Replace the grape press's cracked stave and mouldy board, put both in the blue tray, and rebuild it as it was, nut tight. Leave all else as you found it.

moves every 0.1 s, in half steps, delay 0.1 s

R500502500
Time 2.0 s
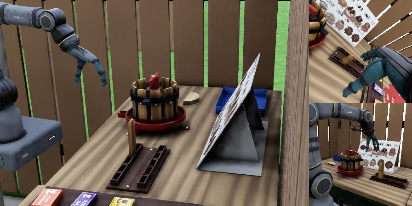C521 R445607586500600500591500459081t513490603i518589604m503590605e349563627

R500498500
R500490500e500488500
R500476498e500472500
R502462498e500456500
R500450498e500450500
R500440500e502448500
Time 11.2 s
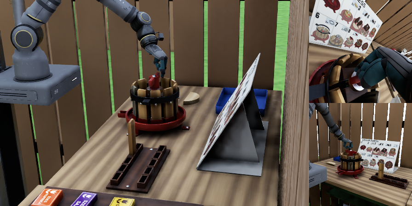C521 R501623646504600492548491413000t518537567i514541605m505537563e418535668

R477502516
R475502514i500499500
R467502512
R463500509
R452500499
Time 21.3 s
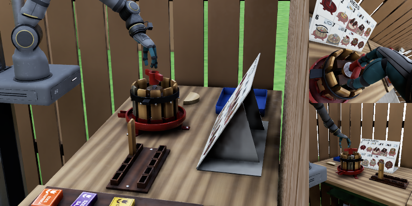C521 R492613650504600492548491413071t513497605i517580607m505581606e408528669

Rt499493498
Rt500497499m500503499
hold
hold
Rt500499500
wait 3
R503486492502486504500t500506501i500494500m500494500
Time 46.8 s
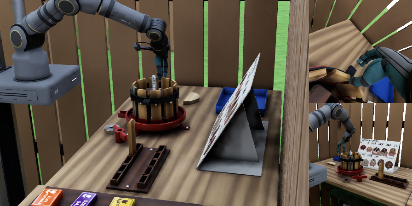C521 R502630663498600493527508596040t512513605i520566605m505566606e426552640

R500538500
R500528500
hold
hold
hold
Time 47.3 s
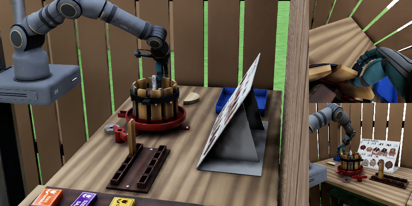C521 R502635663498600493527508596040t512513605i520566605m505566606e427554639

Rt500503500i500497500m500497500
Rt500505500i500495500m500494500
Rt500505500i500495500
Rt500505500i500495500m500494500
Rt500505500i500495500m500499500
Ri500501500
Rt501514496i499493498m500492497
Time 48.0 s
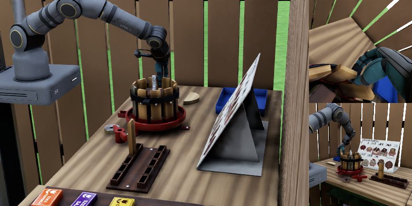C521 R502635663498600493527508596030t512519605i520561606m505561606e427554639

Rt503528490i498485496m500484494
Rt505538482i498479493m499479491
hold
Rt505538482i498479493m499479491
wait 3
R500498500498500500500
R500480500488500503500
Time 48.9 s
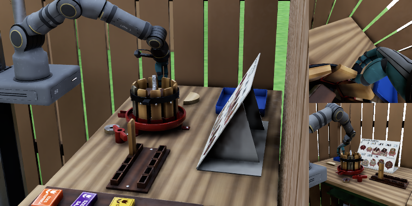C521 R502635663498600493527508596025t513520604i521558605m505558605e427554639

R500456502478500506500
R500434502480500505500
R500422502
R498412498t504540480m499482492
R491412491
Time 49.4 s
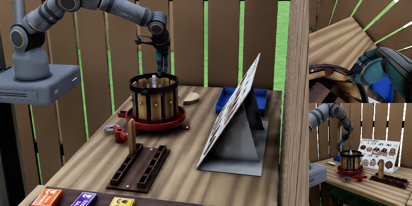C521 R502621663496599484527517595026t513519605i521557605m505557604e425547644

R472424470
R448444446
R426470425
R414494414
R411516408
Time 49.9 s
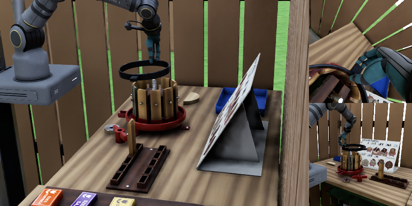C521 R490610651496599484527517595026t513519605i520557605m503557604e414538641

R411530406
R415542406
R417550408
R423556409t503540480m501483493
R425560409
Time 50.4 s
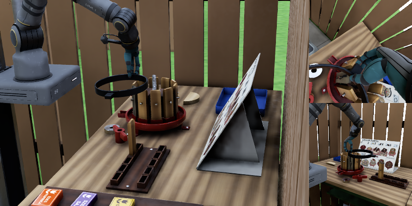C521 R472619630496599484527517595026t513519605i520557605m504557604e403535636

R431566411
R435572410
R442578412
R446584414
R452590417
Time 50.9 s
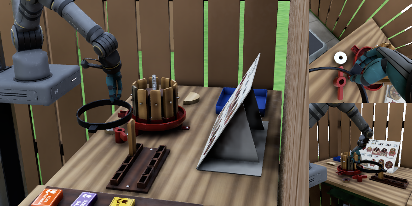C521 R458636611496599484527516595026t512519605i521557605m505558605e401541625

R458594421
R469600426
R477602431
R486592449
R494578466
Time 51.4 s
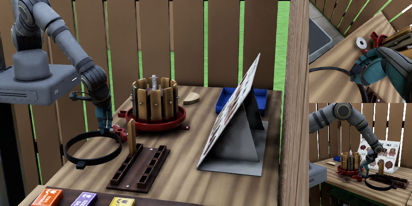C521 R451658595495599484527516595026t512519605i521557605m505558605e402557614

R499556484
R502540494
R500522500498500500500
R500510500498500500500
hold
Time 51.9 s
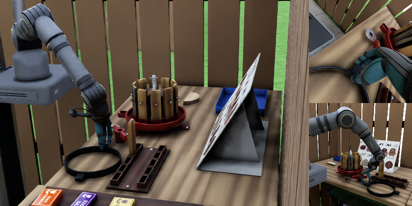C521 R450666593496598483527517595026t512520604i521558605m505558605e404563611

hold
R500504500t502522493i498489497m500490497
Rt501500500i500499500m500499500
Rt500499500i500501500m500501500
Rt500499500i500502500m500502500
Rt500500499i500502500m500502500
Rt500499500i500503500m500503500
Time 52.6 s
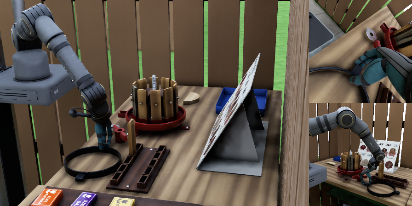C521 R450666592495598483527518595032t512516605i521560605m506561605e404563611

Rt500494500i500506500m500506500
Rt501496500i499505500m500504500
Rt501499500i499502500m500501500
hold
Rt500502500
hold
Rt500501500
hold
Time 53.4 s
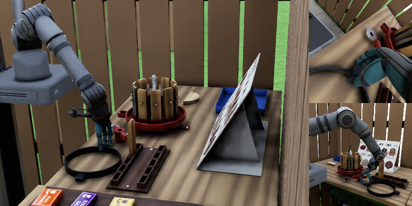C521 R450666592495598483527518595038t512514604i520565605m506564605e404563611

R500492500
R500474500
R500466500
R500476500
hold
hold
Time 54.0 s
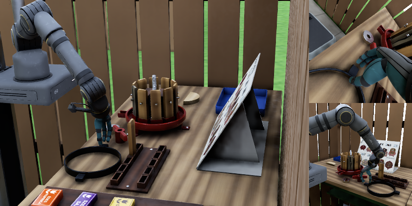C521 R450661592495598483527518595038t512514604i520565605m506564605e403560612

hold
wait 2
R511480507504504500500t500505500i500495500m500495500
R521456517506508498500t501510499m500495499
R536430527508512497500t500502500i500498500m500498500
R547414537508514497500t500506499i499496499m500496499
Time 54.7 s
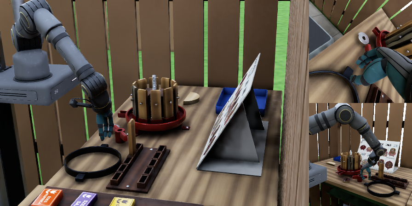C521 R454654595496599486531515594027t513520604i520560605m506560605e402556614

R555406544510516497500t500499500i500499500m500499500
R560404550510516495500
R562408554510516495500
R566410555510516495500
R568414557510516495500m500501500
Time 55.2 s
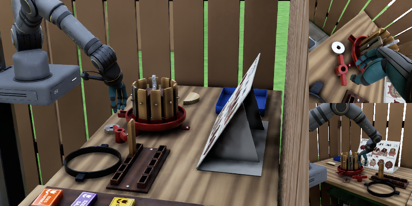C521 R467633606497600493542508590027t513520604i520560605m506559605e403546621

R571420561510518495500
R571434563508518495500
R567452563508518497500
R554488552506514498500
R539524537504510498500
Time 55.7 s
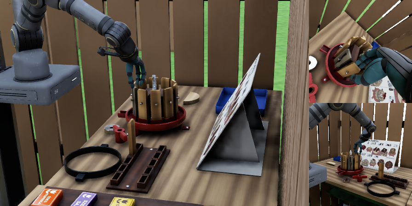C521 R482620620499600499554502584027t513520604i520560605m506560605e406542627

R522550521
R509558507
R502556502
R500550500
R500534500
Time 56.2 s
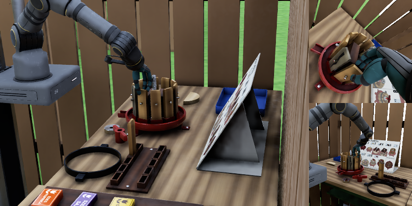C521 R484631622500600500556501583027t513520604i520560605m506560605e409547625

hold
hold
hold
Rt500502500i500497500m500498500
Rt500507500i500491500m500492500
Rt500504500i500497500m500497500
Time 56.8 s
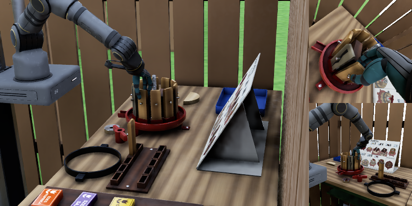C521 R484633622500600499556501583022t513522604i520556606m506557605e409547625

Rt501515496i499493498m499493498
Rt500502500i500496500m500497500
Rt500501501m500496501
Rt500498501i499500500m500501501
Rt502517494i498491497m499492497
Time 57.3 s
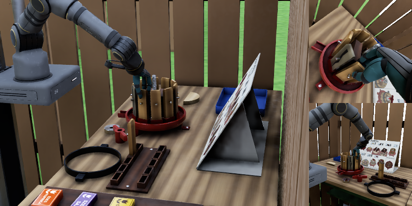C521 R484633622500600499556501583011t513527604i520551605m505552605e409547625

Rt504532484i497484493m499484492
Rt505535480i497481491m499482490
Rt504533481i497481491
Rt504531482i496482492m499484492
Rt503528485i495485494m498486493
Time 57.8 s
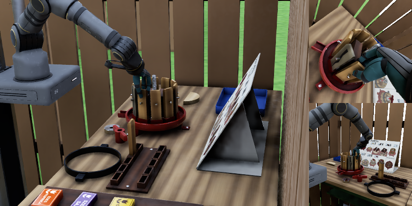C521 R484633622500600499556500583006t514531604i524548604m505549604e409547625

Rt502524488i494488495m500489494
Rt502520491i493491496m503492496
Rt502515494i497492497m502494497
R500498500t501513495i498493497m500495498
R500480500t501511496
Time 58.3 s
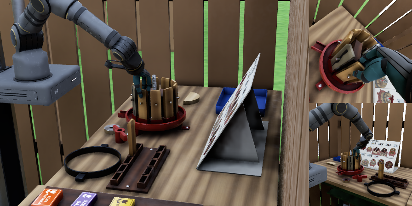C521 R484633622500600499556501583007t513530604i520550605m505550604e409547625

R500458500500502500500t501512496
R500444500498510500500t502515494i499491497m500494497
R500446500496518500500t502519492i498490496m500492496
R498464496494528500500t502521491i498489496m499491496
R495484490494536502500t503523490i498488496m499490496
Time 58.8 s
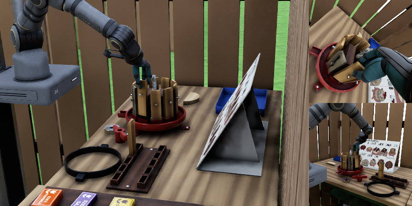C521 R484622622500600497563502577007t513530604i519549605m506549604e406541629

R495498482494542502500t503524489i498487495m499489495
R494506476494544502500t503523490
R493508464492544503500t502520491i498488495m499491495
R491508455492544505500t502517493i498490496m499492497
R492508440492542505500t502515494i498491497m499494497
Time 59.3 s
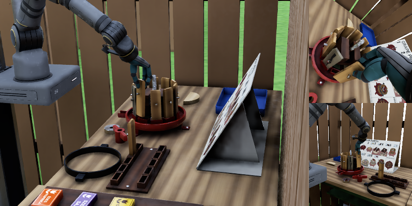C521 R483623616496600493585507553006t513530604i520549605m505549605e403536633

R495512428494542504500t502514495i498492497m500494498
R498520416494542504500t502513496m500495498
R501526408494544504500t501512496i499492497
R506534409494544504500t501511496i499493498
R510538415494544504500m500496498
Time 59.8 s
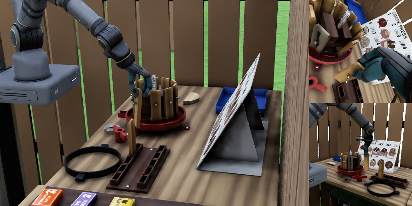C521 R482627598489599492597512522007t513530604i520549605m505550605e406539631

R513538431494544506500
R512534445494544506500
R511530461494542506500
R508524471494542506500t501513496i499492497m499494498
R507516481496540506500t502513495
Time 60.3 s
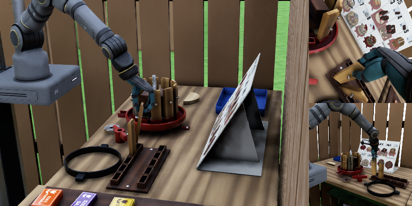C521 R484634586482598493598517488007t513530604i520549605m505550605e414544632

R503510490496536506500
R502504496498524504500
hold
R500502500
hold
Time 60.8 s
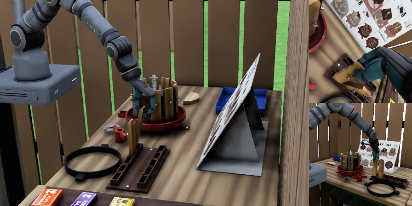C521 R485635585478597495594520472007t513529604i520549605m505549605e418545636

hold
hold
hold
R500502502
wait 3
R498500500496498494500
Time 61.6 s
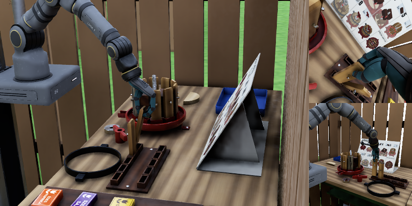C521 R485635585478597495594520472007t513529604i520549605m505549605e418545636

R496498500493498488500
hold
R498500500496500494500
hold
hold
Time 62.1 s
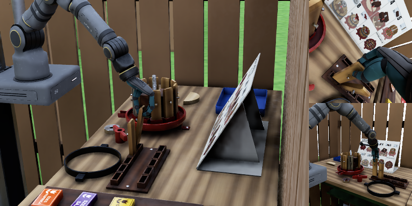C521 R484634585483598491595514472007t513529604i520549605m505549605e416543636

hold
R500506498502500502500
R500508498
R502510498502500502500
R502510500
R506510504
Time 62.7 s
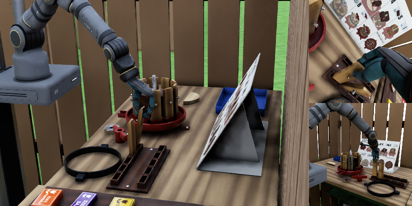C521 R484635585482598492595515472007t513529604i520549605m505549605e416544635

R511508507502500500500
R504508506504500494500
R492508501503500486500
R473512494504500478500
R465516490506500471500
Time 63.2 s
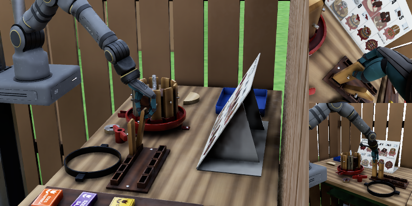C521 R485637585487599494596511472007t513530604i520549605m505549605e413543632

R465516490506500473500
R473512490504500478500
R484510495
R494512496
R498510500
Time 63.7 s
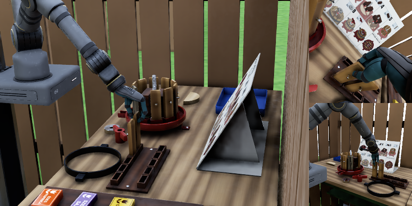C521 R479640584503600497596496473007t513530604i520549605m505549605e401545622

hold
hold
Rt501513495i498491496
hold
Rt501510497i499494498m500496498
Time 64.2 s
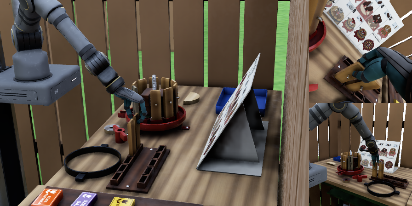C521 R479640584503600497596496473007t513529604i520549605m505549605e401545621

Rt501504499i500498499m500499499
Rt501500500i500501500m500501500
Rt500499500i500502500m500501500
Rt500498500i500502500m500502500
Rt500498500i500502500m500503500
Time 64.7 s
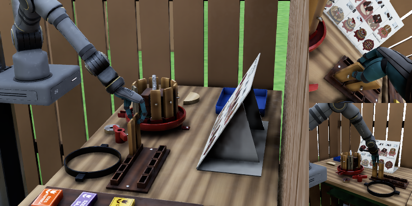C521 R479640584503600497596496473011t513528604i520551605m505551605e401545621

Rt500495500i500506500m500506500
Rt500493500i500508500m500507500
Rm500506500
hold
Rt500498500
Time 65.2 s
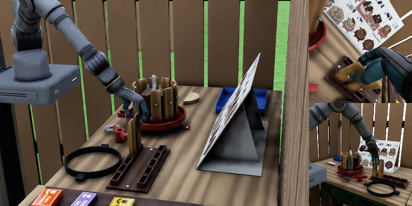C521 R479640584503600497596496473026t513521604i520559605m505559605e401545621

hold
hold
hold
hold
hold
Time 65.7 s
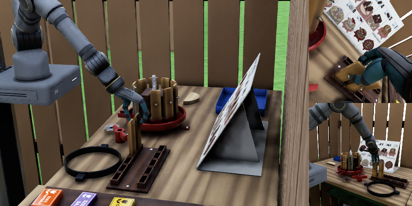C521 R479640584503600497596496473028t513519604i520560605m505560605e401545621

R500498500
R500478500
R500452500
R500422506500498500500
R501406516500494502500
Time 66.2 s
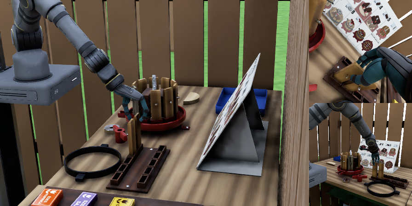C521 R479635584503600497596496473028t513519604i520560605m505560605e400541625

R499410542498484504500
R499426572494472504500
R497450602492462505500
R497468619490458505500
R495480629492456505500
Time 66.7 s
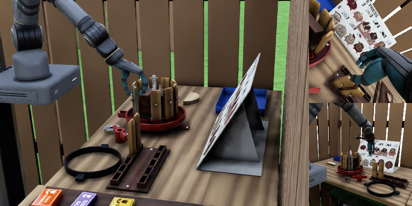C521 R479618598502600494600498490028t513519604i520560605m505560605e395530637

R493484631492456505500
R493492629492456503500
R491504621492458501500
R493532595494462498500
R495558565496470500500
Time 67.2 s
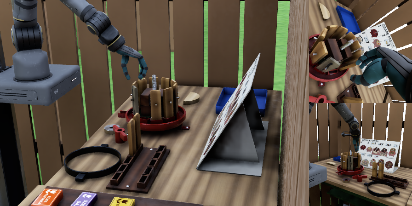C521 R477616625503599488597500523028t513519604i520560605m505560605e391525646

R496570534498482500500
R499570516500490500500
R500562504
R500554500
R500536500
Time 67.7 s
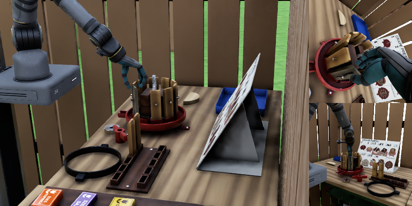C521 R477630632505599487594500534028t513519604i520560605m505560605e394531635

hold
hold
hold
hold
hold
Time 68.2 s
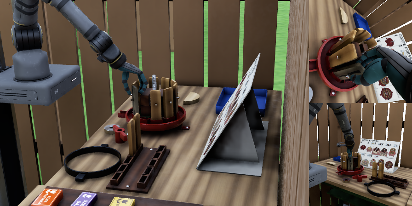C521 R477633632505599487594500534028t513519604i520560605m505560605e395532634

R500502498
R500500498
hold
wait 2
Rt500502500i500498500m501497500
Rt500504500i500496500m501495500
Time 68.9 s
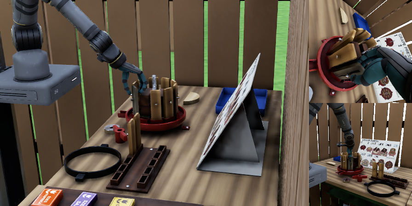C521 R477632632505599487594500534028t513519604i520560605m505560605e395532634

Rt500504500i500496500m500495500
Rt500504500i500496500m500495500
Rt500503500i500496500m500495500
Rt500503500i500496500m500495500
Rt500503500i500496500m500495500
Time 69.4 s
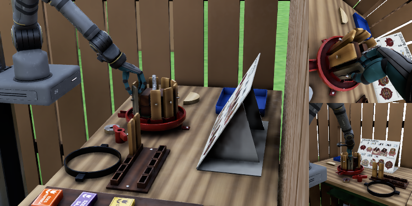C521 R477632632505599487594500534015t513525604i520554605m506552605e395532634

Rt500503500i500495500m500495500
Rt500503500i500495500m500495500
Rt500499500i500495500m500500499
Ri500495500m500501499
Rt500504499i500499499m500497499
